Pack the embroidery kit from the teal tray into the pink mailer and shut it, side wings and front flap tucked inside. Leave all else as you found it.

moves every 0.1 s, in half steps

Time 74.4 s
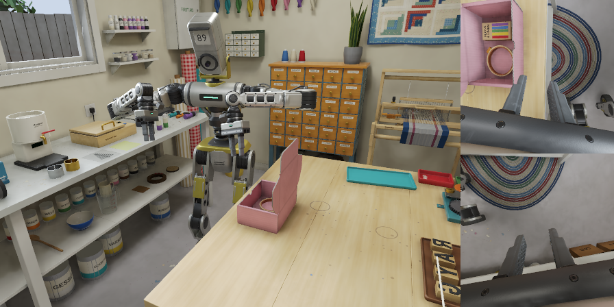C521 R408605567506596471470474408035e356584626 L503609528505593464429529564032e572561554

L485490525507534495500e496488502
L485490525507534495500
L485490525507534495500
L485490525507532495503
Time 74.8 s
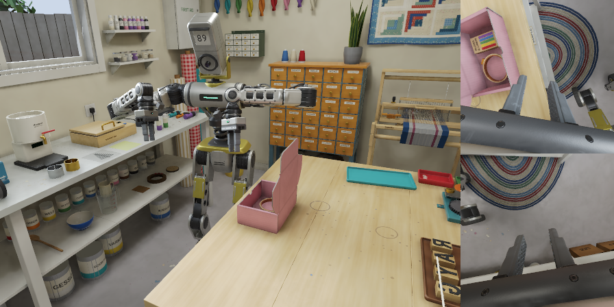C521 R408605567506596471470474408035e356584625 L500607534500595468450528582032e572559554

L487490520504526496500
L492494514504518496500
L496498507503510497500
hold
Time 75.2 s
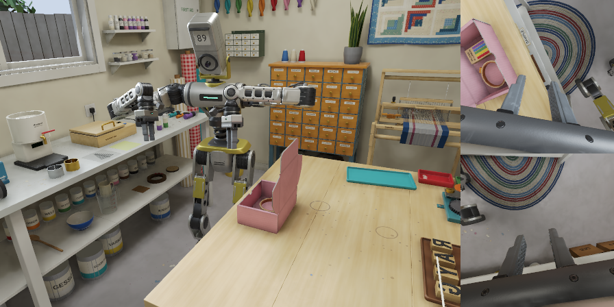C521 R408605567506596471470474408035e356584625 L498606537498596471464527589035e571559553

hold
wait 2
B502500496
B507500484
B513500468
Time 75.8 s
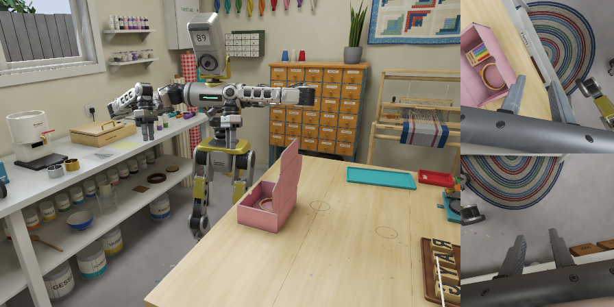C521 R407605567505596471469474409035e356584627 L495605536497596471465527590035e568559550

R497502500 B519499453
L497500500 B523499442
R497500500 L497500500 B526498436
B527498435
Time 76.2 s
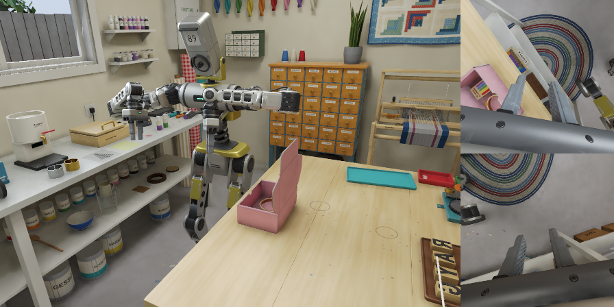C521 R393605571501596470456474414035e351584640 L476606528493596471479527594035e547559528

B525499438
B521499446
B516499458
R501500501 B511499473
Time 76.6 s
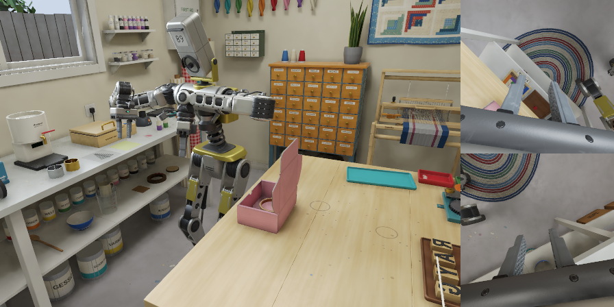C521 R376605579495596471440474424035e348584653 L449606520488596473497527596035e523559510

B505500489
R503500500 L503500500 B506500500
B513500506
B525500508
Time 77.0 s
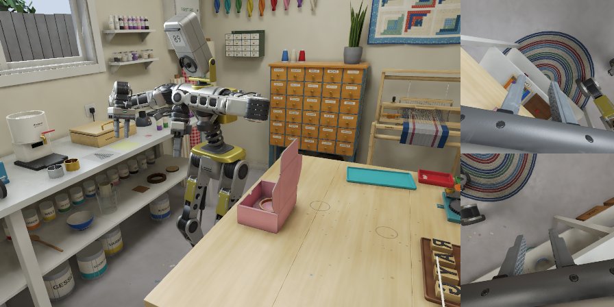C521 R374605579495595471439474425035e346584652 L446605519487595473499527596035e519559506

R497502494 B535501509
B544501511
L501500499 B552501514
B558500515
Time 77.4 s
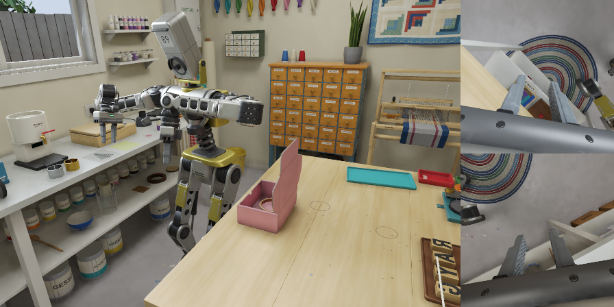C521 R363605560496595471442474423035e333584632 L438605503488596473495527596035e512559493

B562501516
B564501517
B565501518
B565501518
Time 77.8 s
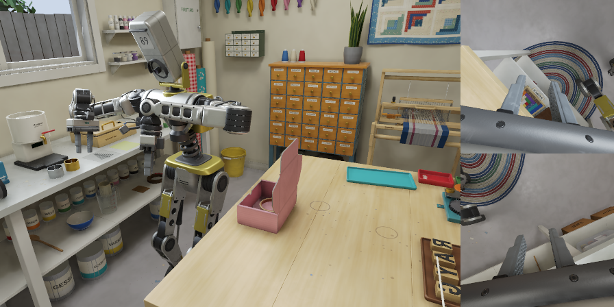C521 R349605531497596471446474420035e316584602 L427605478490596472490527596035e501559473

B563501517
B558501516
B553501514
B546501512
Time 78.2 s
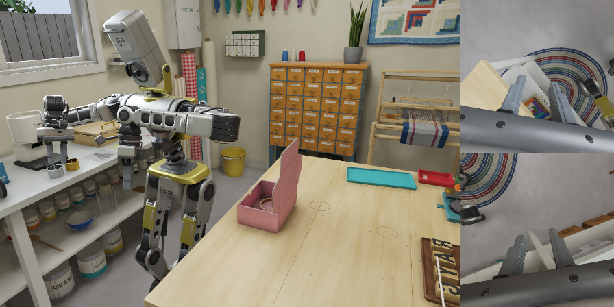C521 R337605504499596471450474417035e301584574 L418606455491596472485527595035e493559454

B538500510
B529500508
B519500506
B509500503
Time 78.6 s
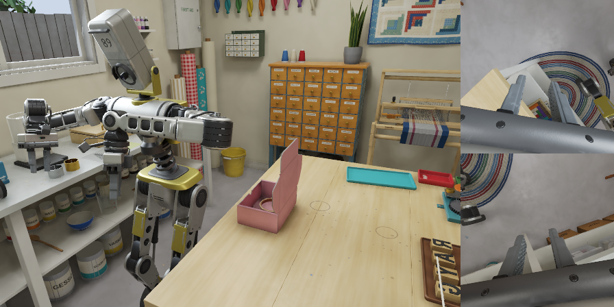C521 R332605490500596471452474416035e293584558 L413606443492596472483526595035e488559444

B502500502
B499500506
B499500514
B500500521
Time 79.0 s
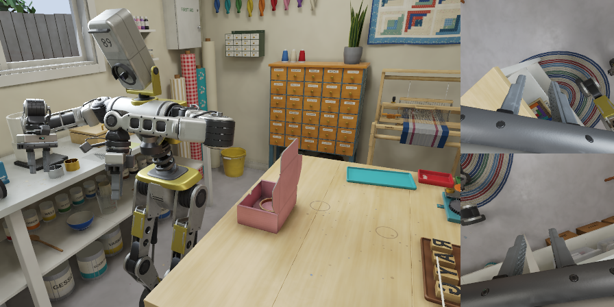C521 R333605488500596470454474415035e293584556 L416605443493596471481527594035e491559445

B501500527
B501500532
B500500538
B500500544
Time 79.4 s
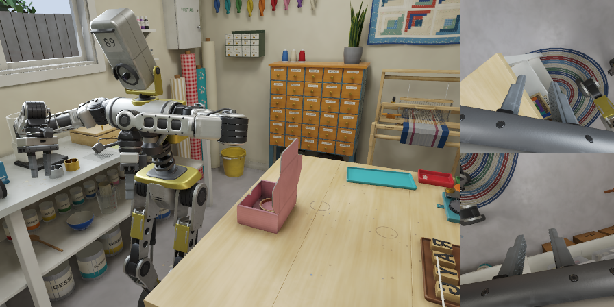C521 R340605480503596471463474411035e293584543 L426606443496596471471527592035e501559453

L503500500 B500500550
R501500499 B500500555
B500500559
B499500563
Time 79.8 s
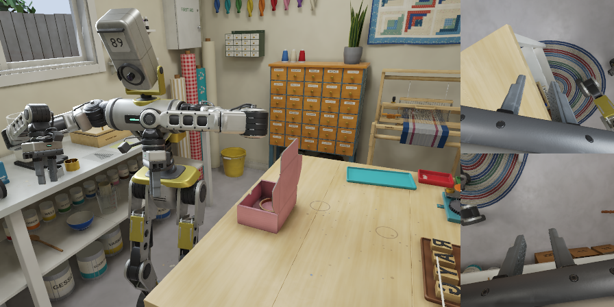C521 R353605467508596472478474406035e297584521 L445606446500596471456527586035e516559468

B499500567
B500500571
B500500574
B499500577
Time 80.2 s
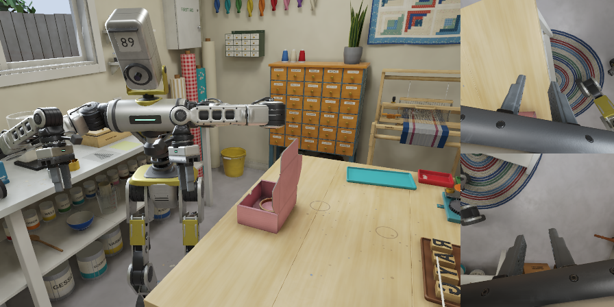C521 R373605455514596474499474403035e306584495 L467606454507596471439527574035e532559491

B499500579
B500500581
B500500582
R501500499 B500500582
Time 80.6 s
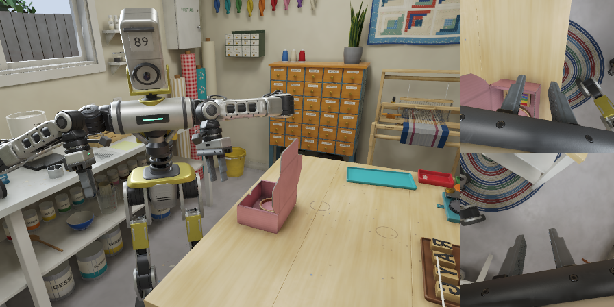C521 R399605446520596479523474406035e324584469 L490606469514596474422527557035e544559521

B499500582
B499500582
B500500582
B500500580
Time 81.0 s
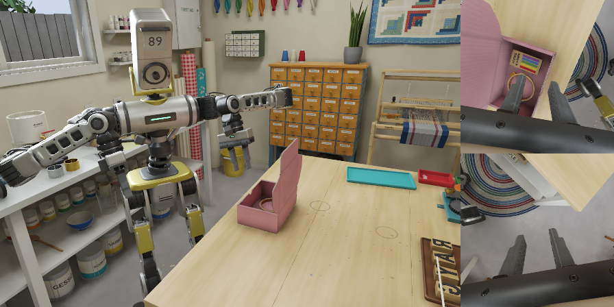C521 R426605444525596484546474415035e348584447 L509605489520596478410527535035e548559553

B499500578
B499500576
B500500573
B500500569
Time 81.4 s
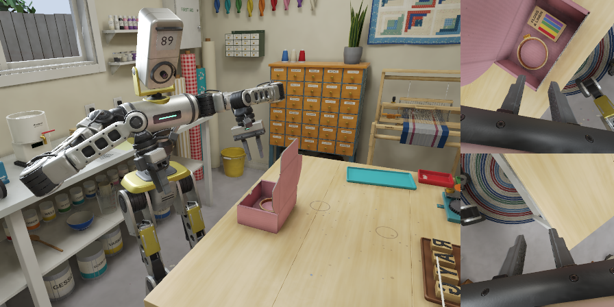C521 R451605449528596491565474429035e375584433 L521605512524596484404527513035e543559584

B500500566
B499500562
B499500558
R497500500 B500500553
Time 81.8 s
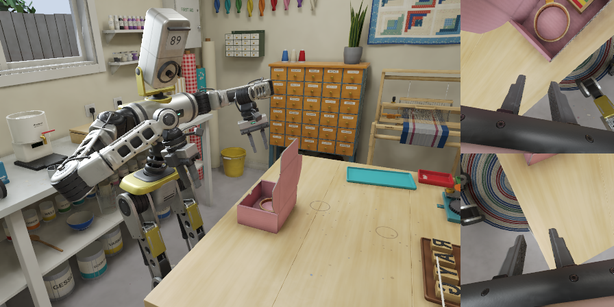C521 R471605457529596496578474443035e398584427 L527606533527596489404527494035e535559607

B500500547
B500500541
B500500536
B500500531
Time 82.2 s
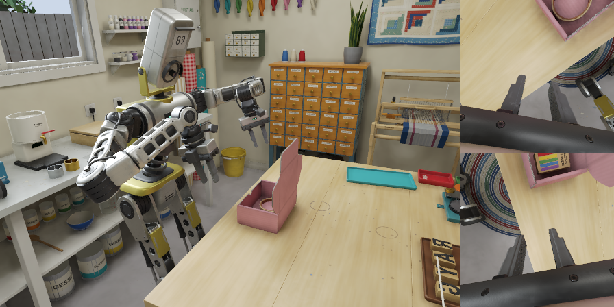C521 R481605464529596500584474452035e415584425 L528606546528596492405527483035e526559622

B500500524
B500500518
R499500499 L500500497 B500500511
B500500505
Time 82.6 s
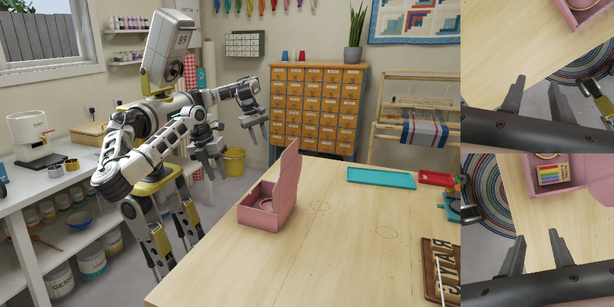C521 R488605469529596502587474458035e422584425 L528606553529596494407527476035e522559628

hold
hold
R520498494 L518496481500512500500
R540494486e520490502 L538492459500524500500
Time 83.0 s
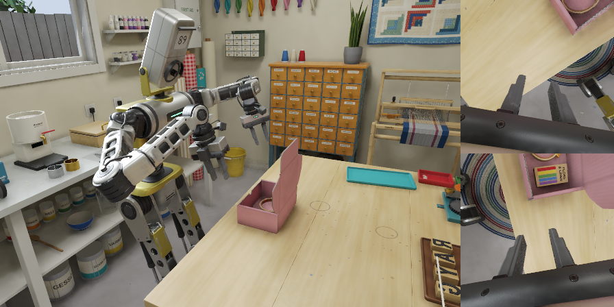C521 R490604468529596502587474459035e424584425 L531605551528596492405527481035e523559627

R557492479500502500500e533480506 L552492447500530500500
R568490473e539486508 L557490441500534500500
R574490473500502500500e547490514 L557488438499536501500
R577490473 L557490438497536500500
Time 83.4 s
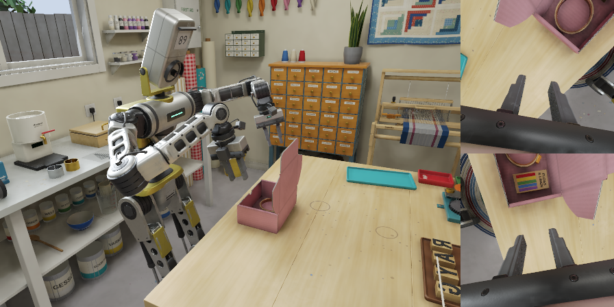C521 R506603462529596502587475457035e432581427 L543603537525596485404526506035e526559618

R578488471499502499500 L558490440499536499500
R575488471499504499500 L558488440500536500500
R572490472 L557488438500536500500
R567492475 L556490440499534499500
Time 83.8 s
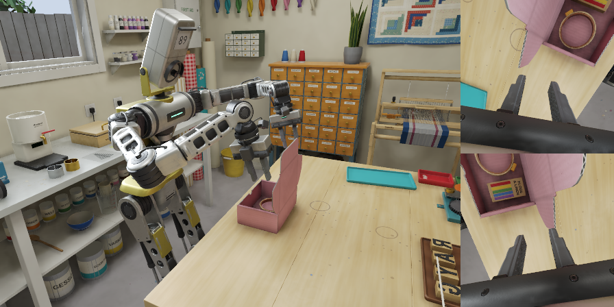C521 R522600456529596501586474456035e444578432 L556600523519596479409526532035e528559606

R554492479 L546492450499530499500
R540492486499502499500 L535494462499524499500
R520496494 L519496479499512499500
L505498494
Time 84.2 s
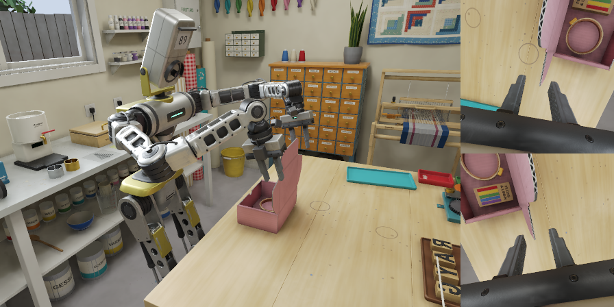C521 R529599453529596500586474455035e450576435 L563599517516596476414526545035e529559597

hold
L500498500500500500500
hold
hold
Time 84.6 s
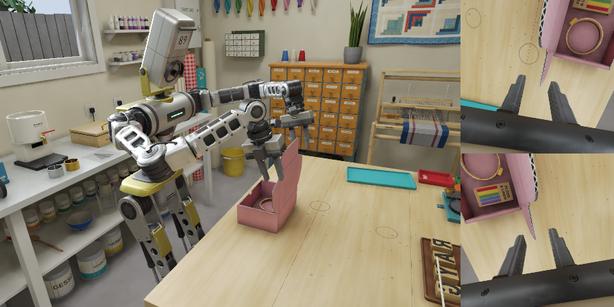C521 R529599453529596500585474455035e450576435 L563599517516596476414526545035e529559596

R501516501506500508500 L497516497503500508500
R504532501509500517492 L496532496508500518491
R506544503512500522500 L500544494512500522500
R505546507514500524495 L500546494514500524496
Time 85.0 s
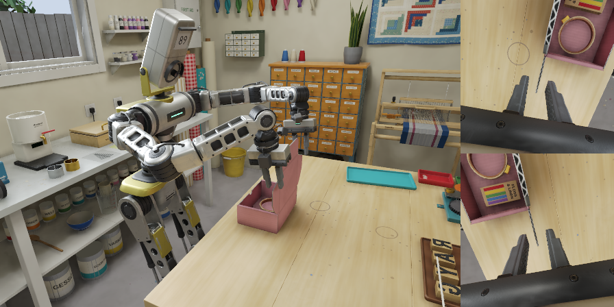C521 R530605453519598506588486454027e453577438 L562605516506598481412514546026e529562591

R502538507511500521500 L497540494511500521500
R502528504508500515500 L497530497508500515500
R501514501503500508500 L497514500503500508500
R500504500
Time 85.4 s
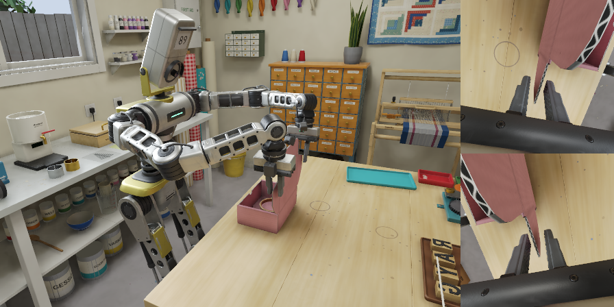C521 R530612454507599512588500453022e458578442 L562611515493599487411500546022e528565584

R500500500500500500500 L500500500
R500500500500500500478 L500500500500500500478
hold
hold
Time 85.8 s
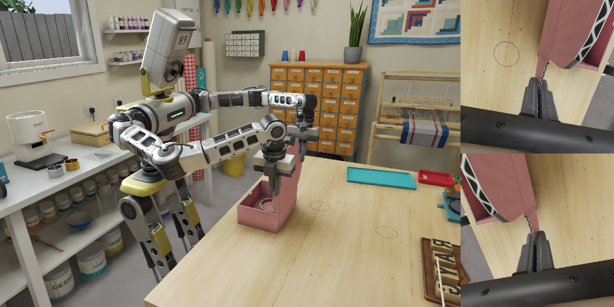C521 R530612454506599512588500453002e458578442 L562611515493599487411500546002e528565584

hold
hold
R497500503500510497500 L496500502500490497500
R492500506498520496500 L492500503498478496500
R488500508500528494500 L487500505498472496500
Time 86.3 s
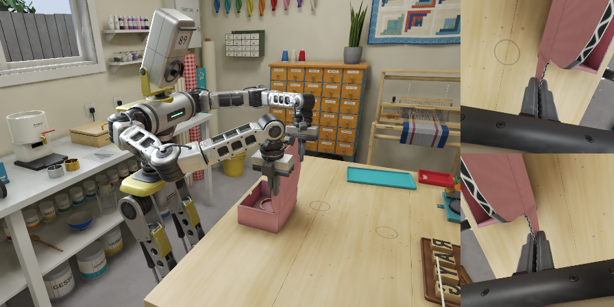C521 R529612455509599511585498447002e456578441 L561612516496599486408502539002e529565586

R486500509500534494500 L485500505497468497500
R486500512500536494500 L483502506496464496500
R488502513500536494500 L482502505496464496500
R489500512500536494500 L483502504496464496500
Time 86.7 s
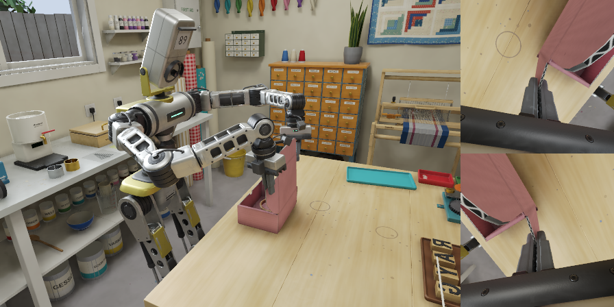C521 R526612457515599507568495427002e451581437 L557612517504598483401506514002e529564593

R489502512501536493500 L483502501494464497500e499490521
R489502512501536493500 L483502501494464497500e499488518
R491502513501536493500 L483502501494464497500e501500514
R492502514501536493500 L484504499494464497500e500500508
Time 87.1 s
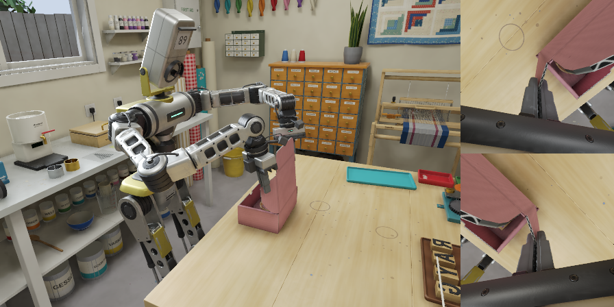C521 R524612460522598502545492411002e448583436 L554612517512597481401509486002e529563598

R492504514501536493500 L483504498494464497500
R492502514501536493500 L483504498493464499500
R492502514501536493500 L484504496493464499500
R494504516502534491500 L484504496491464498500
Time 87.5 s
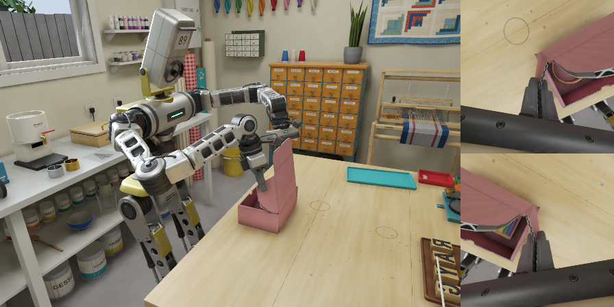C521 R522613463527596496518491402002e447586435 L550613517519596480409509459002e529563599

R495504514502534491500 L486504495491466498500
R496504516504536493500 L486504495493466499500
R498504514504536493500 L486504495493464499500
R498504514504534493500e505518510 L487506493490464499500
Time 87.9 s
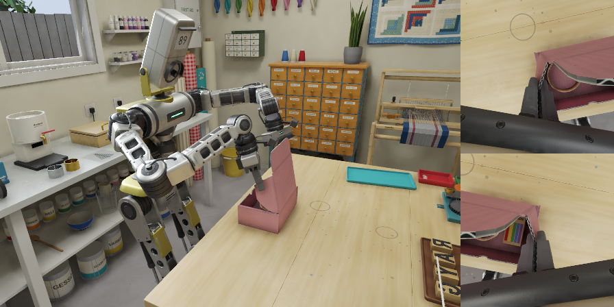C521 R521614466531594490490493401002e447588436 L547614516526594480424508436002e529563599

R498504514504534493500 L487506493490466499500
R501504514505534491500 L488504492490466499500
R501506514504534490500 L488506492489466498500
R496508516502532486500 L486508492484468494500
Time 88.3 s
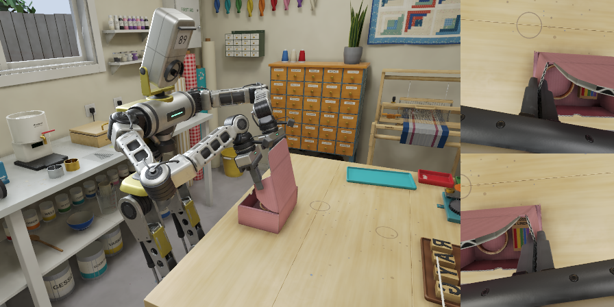C521 R521615469535592484464497407002e448591438 L544615514533592481444503417002e529563597

R494510516499528480500e491510498 L484512496484472488500
R489516515496522475500e481504488 L483516501482480481500
R485520513492514471500e475510488 L480522504481486477500
R484524512487508469500 L480524506482492472500
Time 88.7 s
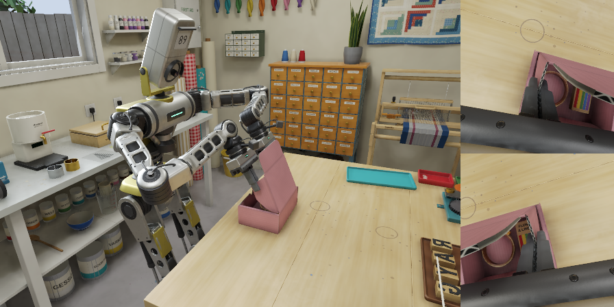C521 R519618472549584474449503414002e445594437 L540618514549584475458498409002e530566598

R485524508485502469500 L483526509483498471500
R486522506488500475500 L486522506485500475500
R490516505491500481500 L490518505489500482500
R496508502495500490500 L494510503495500490500
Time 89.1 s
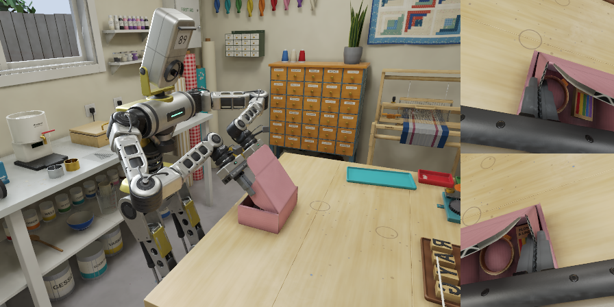C521 R516623474564569466449505414002e439599436 L537623516564569467458496409002e530571599

hold
R500500500
hold
L500502500499500501524
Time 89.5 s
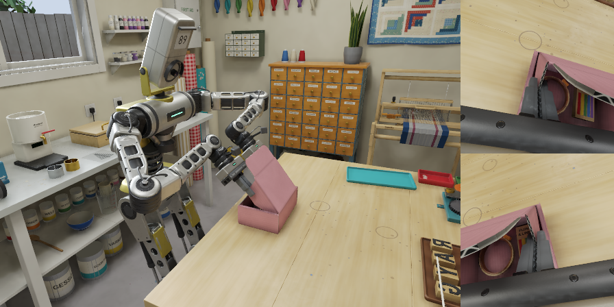C521 R515623474565568466449505414002e438599436 L537623516565568467458496409002e530572599

hold
hold
hold
L499496501
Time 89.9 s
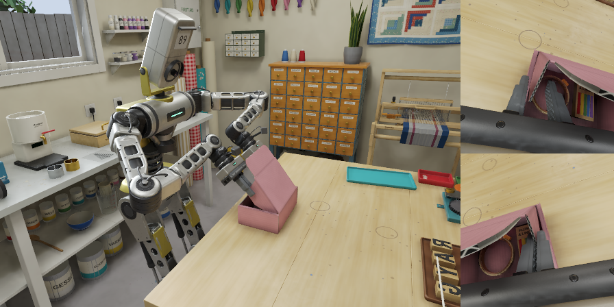C521 R515623474564569466449505414002e438599436 L537623516565569467458495409026e530572599

L483480509503500506500
Re500502500 L470464521506500511500e500468508
L479462543511500518500
L497470562510500525500
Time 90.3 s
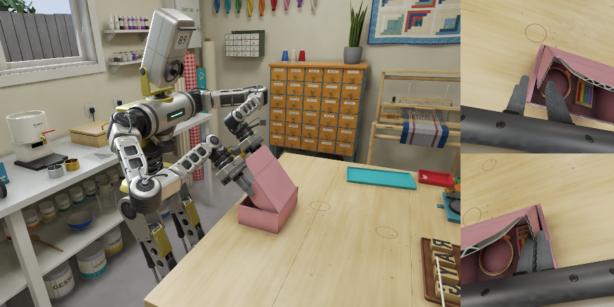C521 R515623474564569466449505414002e439599436 L533616523557577471459496409026e529566603

L506482555503500530500
L508492532494498533500
L506496511487496534500
L501498499484496532500
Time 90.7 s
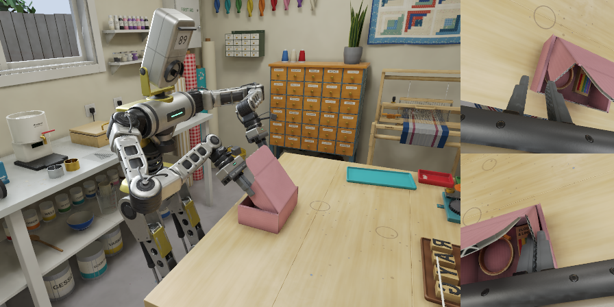C521 R515623474564569466449505414002e439599436 L534614529539586468462483409026e527566618

L498496496483498530500
L498496496481498532500
L500496494481496532500
L498496493483496530500
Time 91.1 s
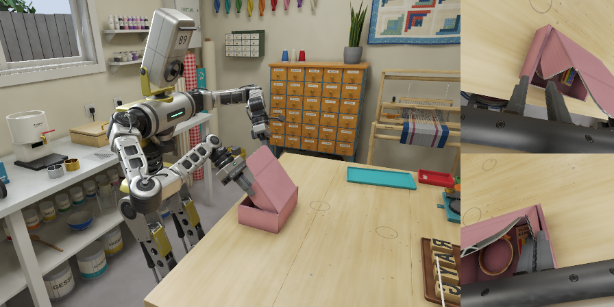C521 R515623474564569466449505414002e439599436 L534613528516588455472461412026e525569624

L497494494483496530500
L498494496481498532500
L498494496481498532500
L500492494483496530500
